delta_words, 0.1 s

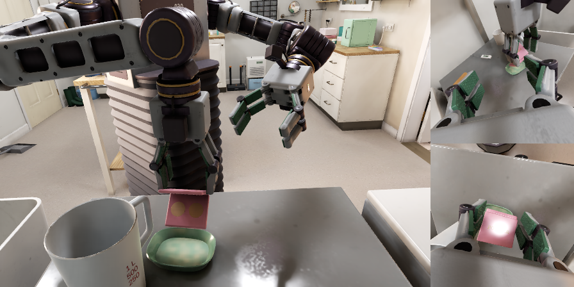R -60 263 401, -1 100 1, 99 1 -15, 71. L 71 199 451, -55 47 -69, -78 1 63, 90. Camera 393, -2 44 90, 100 5 0

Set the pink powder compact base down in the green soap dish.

R down 11 away 1 tipaway 0 close 9 L right 0
